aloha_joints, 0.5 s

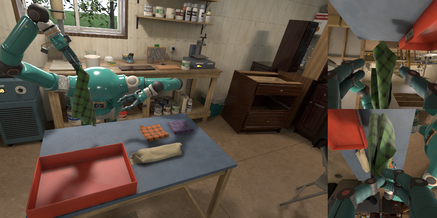R joints 153 69 -56 79 132 -108 -108, 425 -120 438, 6 49 -87, -100 4 -5, 0, tips 0 -4 142, 12 8 145, -12 8 145. L joints 85 94 -34 125 -35 47 45, 422 89 210, 3 -90 -43, 100 3 0, 61, tips 0 39 146, 12 -39 147, -12 -39 147. Torso joints 321. Base. Camera 1330 -113 689, -79 40 -46, 40 91 11
[1.478, 1.636, -0.591, 2.179, -0.612, 0.812, 0.780, 0.48, 0.000, 0.039, 0.146, 0.012, -0.039, 0.147, -0.012, -0.039, 0.147, 2.665, 1.202, -0.983, 1.386, 2.304, -1.889, -1.892, 0.00, 0.000, -0.004, 0.142, 0.012, 0.008, 0.145, -0.012, 0.008, 0.145, 0.321, 0.000, 0.000, 0.000]

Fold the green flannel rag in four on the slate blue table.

[1.501, 1.612, -0.612, 2.236, -0.596, 0.673, 0.800, 0.33, 0.000, 0.031, 0.145, 0.012, -0.031, 0.146, -0.012, -0.031, 0.146, 2.711, 1.221, -1.034, 1.448, 2.253, -1.828, -1.715, 0.00, 0.000, 0.011, 0.134, 0.012, -0.007, 0.138, -0.012, -0.005, 0.139, 0.322, 0.000, 0.000, 0.000]
